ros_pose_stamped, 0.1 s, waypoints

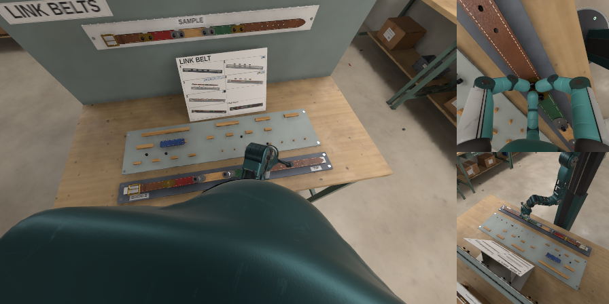R 412 -22 28, 0 0 -100, -85 52 0, 12, tips 0 -14 135, 12 7 135, -12 7 135. Base. Head 19 62. Camera 91 21 743, 44 15 -89, 33 -95 0
pose: {position: {x: 0.4120, y: -0.0215, z: 0.0277}, orientation: {x: 0.488, y: -0.873, z: 0.000, w: 0.000}}
gripper: {position: 0.0117}
thumb: {thumb_x: 0.0000, thumb_y: -0.0144, thumb_z: 0.1351}
index: {index_x: 0.0121, index_y: 0.0070, index_z: 0.1347}
middle: {middle_x: -0.0122, middle_y: 0.0070, middle_z: 0.1349}
base: {forward: 0.0000, left: 0.0000, turn_left: 0.000}
head: {pan: 0.332, tilt: 1.089}

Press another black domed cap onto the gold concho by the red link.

pose: {position: {x: 0.4131, y: -0.0215, z: 0.0382}, orientation: {x: 0.489, y: -0.873, z: -0.002, w: 0.001}}
gripper: {position: 0.0138}
thumb: {thumb_x: 0.0000, thumb_y: -0.0149, thumb_z: 0.1355}
index: {index_x: 0.0129, index_y: 0.0079, index_z: 0.1357}
middle: {middle_x: -0.0130, middle_y: 0.0080, middle_z: 0.1358}
base: {forward: 0.0000, left: 0.0000, turn_left: -0.001}
head: {pan: 0.329, tilt: 1.089}
